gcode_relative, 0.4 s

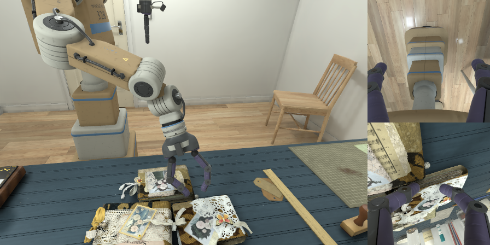R 380 -690 49, 27 -44 -86, 94 -7 33, 30, tips 0 -22 146, 0 24 146. L 282 -35 329, 0 0 -100, 0 -100 0, 126, tips 0 75 146, 0 -74 147. Camera 284 -1035 447, 16 85 -50, 99 -16 3

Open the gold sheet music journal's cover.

T1 G91 G1 X0.1 Y13.6 Z0.6 A0.0 B0.0 C0.0 S37.5
T1 M100 (thumb) 0.0 -2.8 -0.2
T2 G91 G1 X0.0 Y0.1 Z-0.1
